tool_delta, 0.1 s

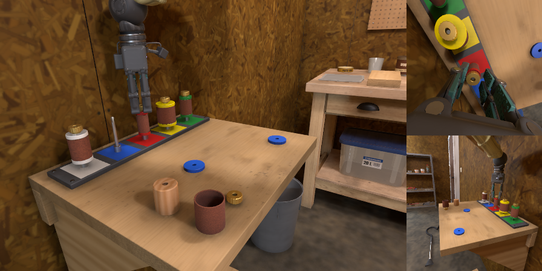R -172 173 671, -1 100 0, 22 0 -98, 34. Base. Camera 1165, -2 37 93, 100 4 0

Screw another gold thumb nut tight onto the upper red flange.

R500498501500500461500 B500500500
